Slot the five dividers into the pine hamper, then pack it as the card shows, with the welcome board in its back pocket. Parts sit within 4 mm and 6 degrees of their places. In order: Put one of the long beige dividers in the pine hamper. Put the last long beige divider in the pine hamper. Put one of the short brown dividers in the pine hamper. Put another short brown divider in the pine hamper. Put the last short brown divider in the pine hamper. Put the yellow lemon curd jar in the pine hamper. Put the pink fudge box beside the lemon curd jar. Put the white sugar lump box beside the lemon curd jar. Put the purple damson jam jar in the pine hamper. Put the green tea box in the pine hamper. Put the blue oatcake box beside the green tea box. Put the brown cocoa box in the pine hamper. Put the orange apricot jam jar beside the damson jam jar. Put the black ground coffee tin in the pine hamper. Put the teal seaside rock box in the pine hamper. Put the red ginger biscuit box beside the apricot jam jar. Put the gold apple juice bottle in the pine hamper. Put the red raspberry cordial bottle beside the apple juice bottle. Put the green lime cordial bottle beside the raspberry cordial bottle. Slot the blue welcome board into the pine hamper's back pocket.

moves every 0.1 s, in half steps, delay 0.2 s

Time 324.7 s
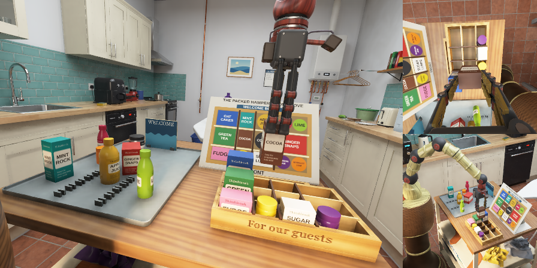C513 R543513357500600500479500402056e472382308

R496494498
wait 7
R499498498
hold
hold
hold
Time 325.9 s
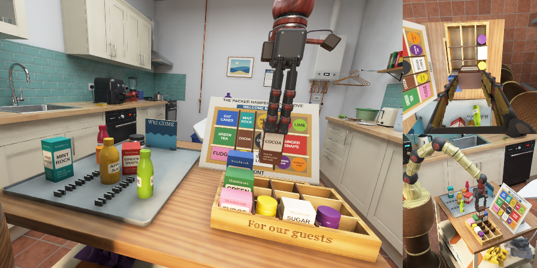C513 R542513357500600500479500402056e472382308

R499502498
R499514498
R499536498
R500556500
R499568498500498500500
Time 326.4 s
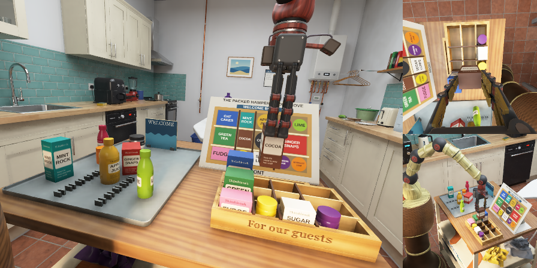C513 R543517357500600500479500402056e474384309

R497570497
R496560498
R496546498
R496528498
R497512497
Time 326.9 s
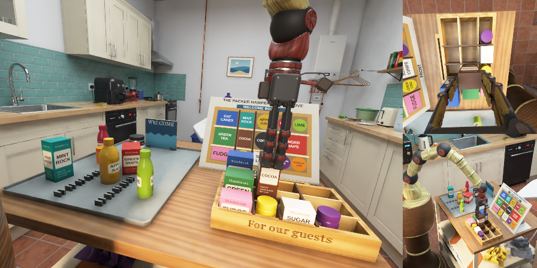C513 R543535357500600500480500402056e480393313

R497500497
hold
hold
hold
R497504500
R497514500
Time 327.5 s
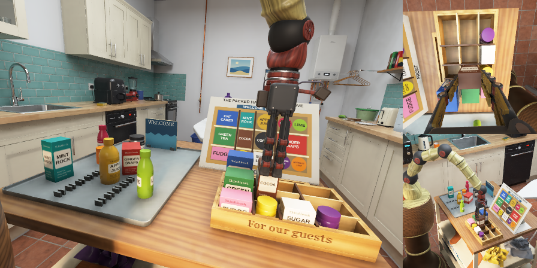C513 R543537357500600500480500402056e481395314

R496528498
R499534498500502500515
R499528498
R497514497
R496502498502500499500
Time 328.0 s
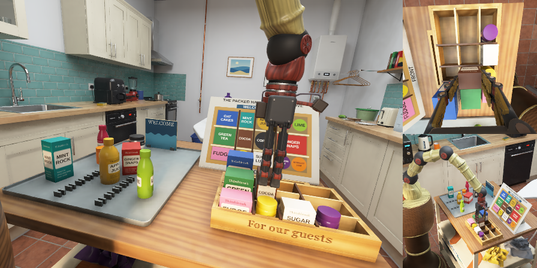C513 R543545357500600500479500402056e484399316

hold
hold
hold
hold
hold
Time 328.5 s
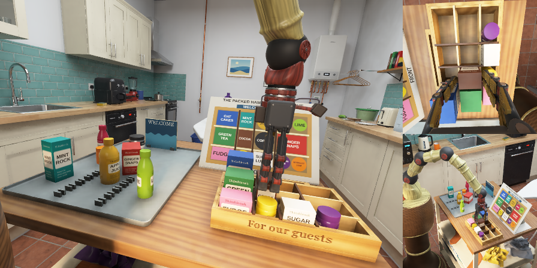C513 R543545357500600500479500402071e484400316

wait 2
R497488497
R496476498
R493452501
R487434503
R468426511
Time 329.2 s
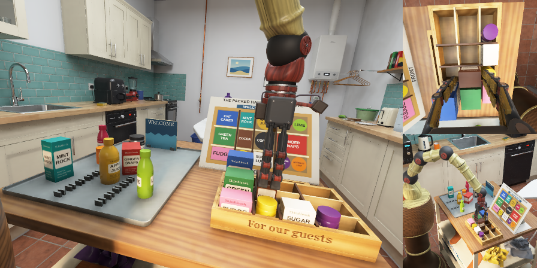C513 R543541357500600501479501402071e482397315

R444436521500498500488
R423458533
R406482540498498501500
R398494544
R398496544501498502500
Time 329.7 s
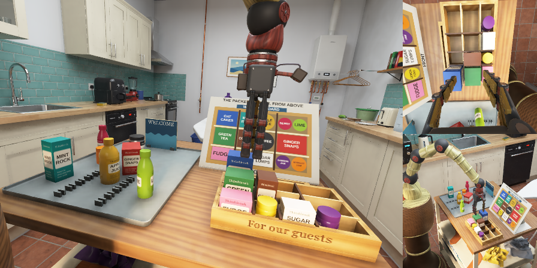C513 R527528364501600500480500402071e469386315

R398496544501496502500
R397498542
R397498542
R397500542501498502500
R397498545
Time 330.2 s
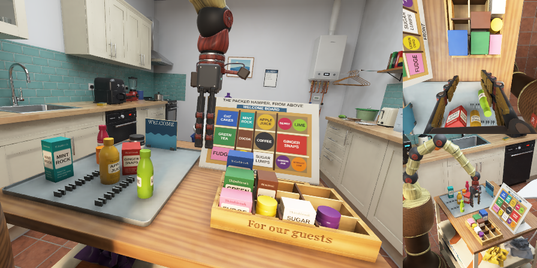C513 R500528376501600500482500402059e456382320

R396498544501498502500
R397496545501498502500
R398498544501496502500
R398500544
R397500542
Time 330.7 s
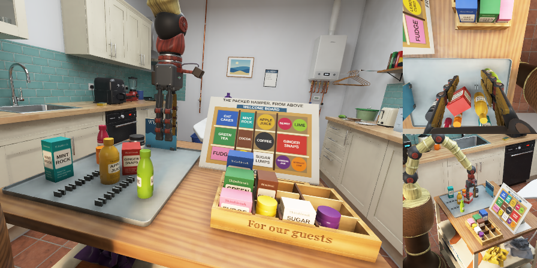C513 R473529388501600500485501401059e442380326

R398498544501498502500
R398498544
R398500544498496501500
R398500544
R400500545501498502500
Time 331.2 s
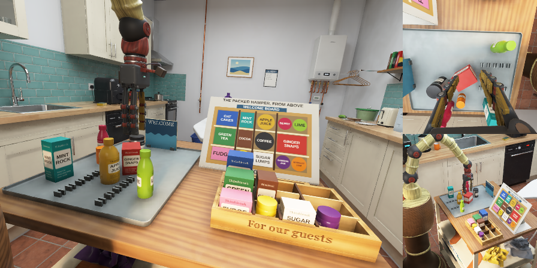C513 R445529400501600500487500401059e429381332

R401502544
R404506542503498503500
R412514538501496502500
R432526531
R453530522
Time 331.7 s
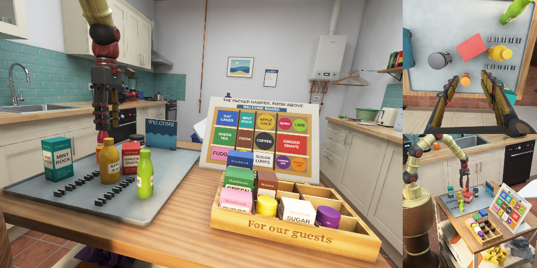C513 R419531411502600500489500401059e416385340

R477524509
R493512504
hold
hold
hold
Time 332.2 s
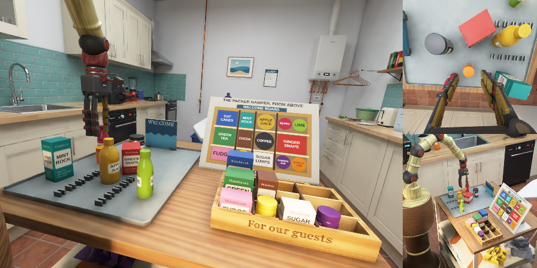C513 R412537415501600500489500401059e413390344

hold
R502498499
hold
R505498496
R507498496
hold
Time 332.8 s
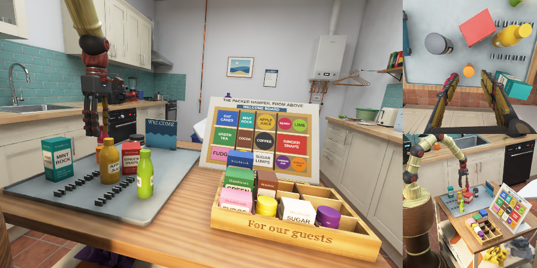C513 R412537415501600500489500401059e413390344

hold
R502496499
hold
hold
R502500499501500502500
R501506502
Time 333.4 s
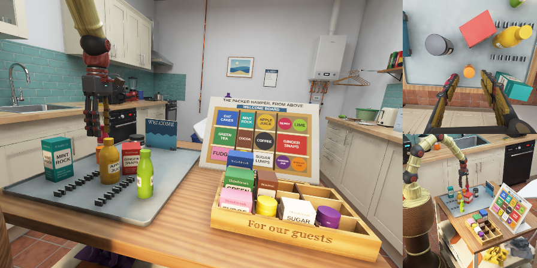C513 R413537415501600500489500401059e413390344

R501520502
R500534503
R500546500
R502546499
R502542496
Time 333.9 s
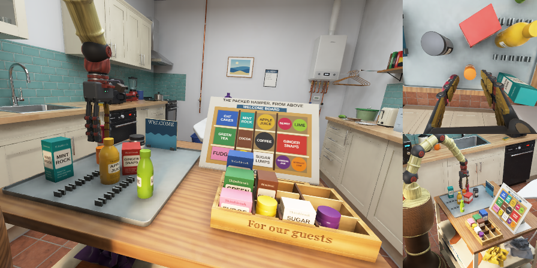C513 R412545416500600500489500401059e413395348

R502532496501500502473
R502518496
R502506499
hold
R500500497
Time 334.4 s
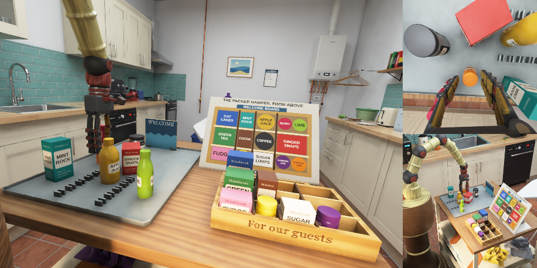C513 R412553416500600501489501401056e413400352

hold
hold
hold
hold
hold
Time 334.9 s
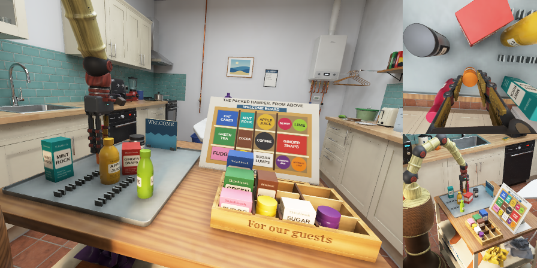C513 R412553416500600501489501401039e413400352

hold
R502488499
R502476499
R502450496
R503426495
R514408491
R528406484
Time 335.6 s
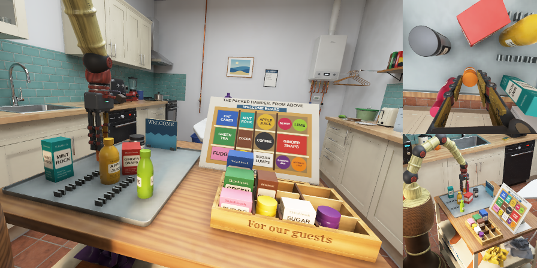C513 R412547416500600501489501401038e413394347

R553418473
R572436465
R589456456
R596468453499502498500
R598480449
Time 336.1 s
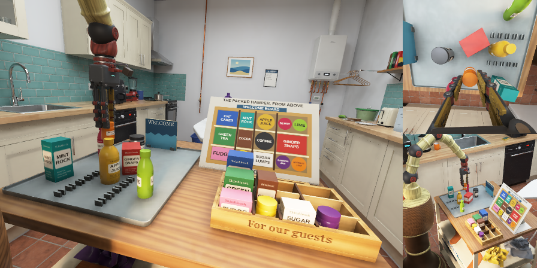C513 R425527410499600501489501401038e421382335

R600486447499502498500
R601488449
R602488448499502498500
R602488448
R602490448500502497500
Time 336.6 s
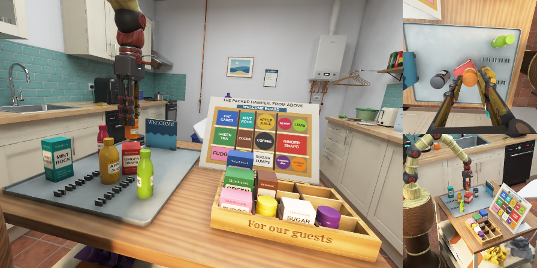C513 R451522397499600501488501401038e432377326

R601490449500502497500
R601490449499502498500
R601488449499502498500
R601490449
R601490449499502498500
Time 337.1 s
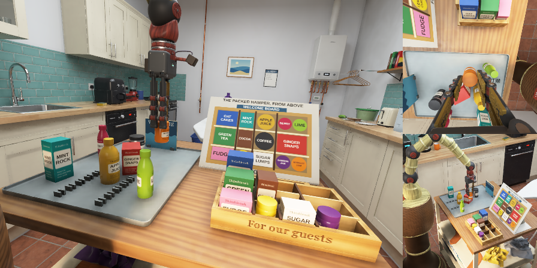C513 R478520384500600501486501401038e444376319

R601490449
R601488449500502497500
R601488449500502497500
R599492450
R599496450499502498500
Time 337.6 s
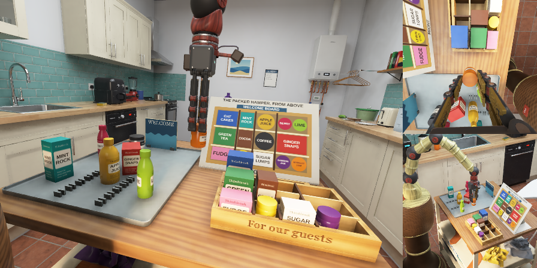C513 R505518371500600501484501401038e456377313

R598504451
R598508451500502497500
R598512449
R598512449500502497500
R598512449
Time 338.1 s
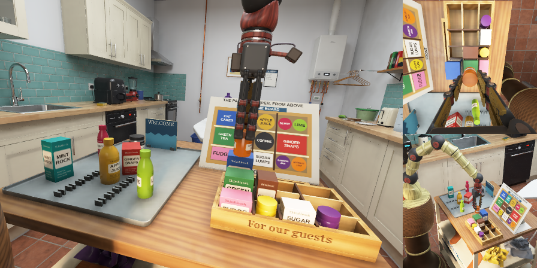C513 R532519358500600501483501402038e470383309

R598512451499502498500
R598514451
R596516450500502497500
R595520451
R589524454500502497500
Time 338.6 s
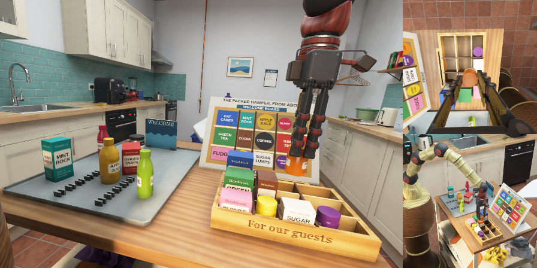C513 R559524345499600501481500402038e487393305

R573530462
R556532471
R530524483
R512512492
R500500497
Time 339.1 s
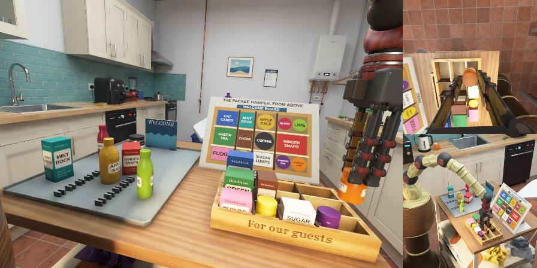C513 R580532336500600501480501402038e499405302

hold
hold
hold
hold
hold
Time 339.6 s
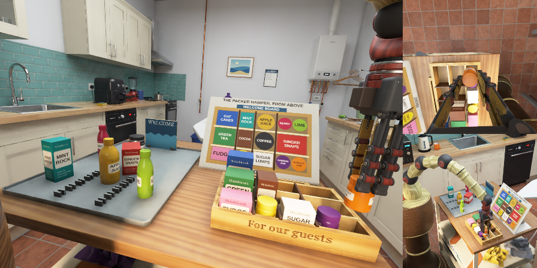C513 R580533335501600501480501402038e499406302

R494494500
R492494499
R493494498
hold
hold
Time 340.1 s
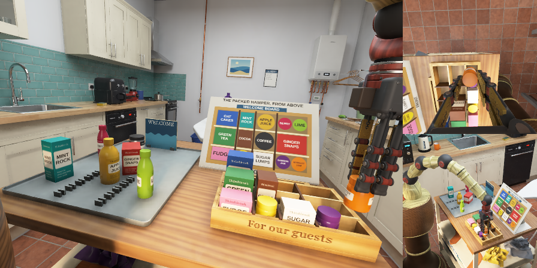C513 R580533335501600501480501402038e498405302

hold
hold
Re508500506
hold
hold
hold
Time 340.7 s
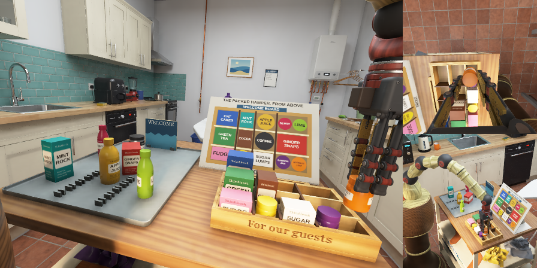C513 R580533335501600501480501402038e499405302

R495498497
R492502494
R492516491
R492530491
R492540494
R495536497
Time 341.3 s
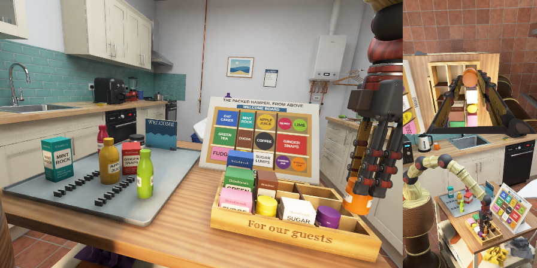C513 R579536334500600501480501402038e500406301

R497522500
R497508500
hold
R497496497
hold
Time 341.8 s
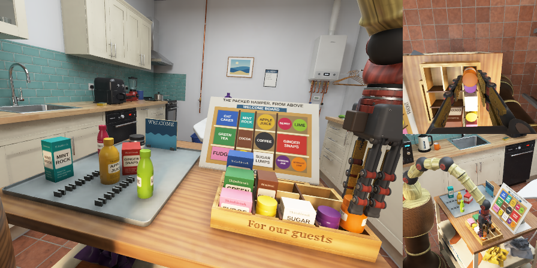C513 R579544334500600501480501402038e501410302

hold
R499504498
R499514498
R497526500
R499532498503500500515
